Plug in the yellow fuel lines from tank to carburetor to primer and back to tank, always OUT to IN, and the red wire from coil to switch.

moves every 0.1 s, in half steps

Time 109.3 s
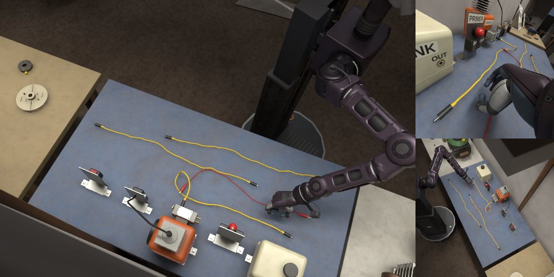C566 R570786308493593463402499519009t515524590i515555592m506537562r492534555l482533550e641699333

R501478522508478500500
R501482516506482500500
R501488510504488498500
R500496506
hold
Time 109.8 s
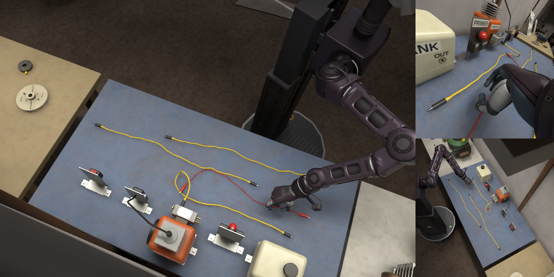C566 R570783311498594466400500507009t515524590i515555592m506537562r492534555l482533550e640694334

hold
R500498502
R500498502500498502500
R498496498500490502500
R498496496500482500500
R498494494498474498500
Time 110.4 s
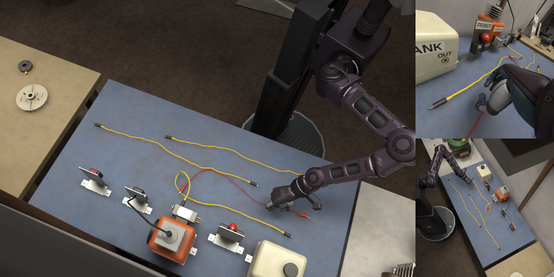C566 R570783310499594467400499500009t515524590i515555592m506537562r492534555l482533550e639694333

R496494492498468500500
R495492490500464500500
R495492490500464500500
R497492490500464500500
R495494490500464500500e469502488
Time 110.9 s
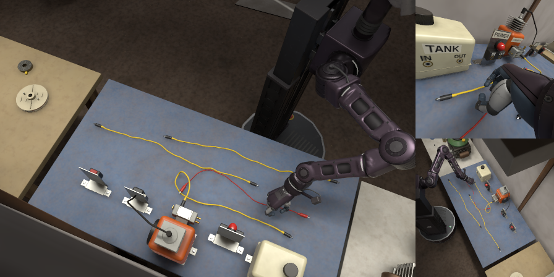C566 R569781307510594468405500468009t515524590i515555592m506537562r492534555l482533550e634695331

R495496490500464500500e467502488
R495498488498464500500e467506486
R497500488498464500500
R495502490500466500500
R495504488500466500500
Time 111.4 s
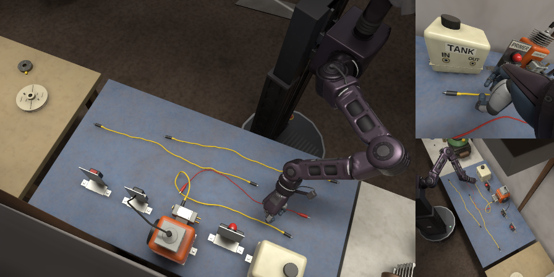C566 R568781304520594473421499439009t515524590i515555592m506537562r492534555l482533550e626697328

R495504488500464500500
R495504488500464500500
R495504490500468500500
R497502490498474500500
R498502492498478500500e474506496
